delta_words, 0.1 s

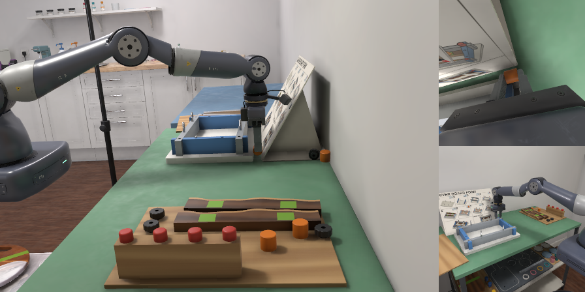R 90 334 1111, 0 100 0, -10 0 -100, 27. Base. Camera 379, -2 28 96, 100 7 0

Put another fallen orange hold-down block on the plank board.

R left 4 up 25 near 9 close 27 B500500500
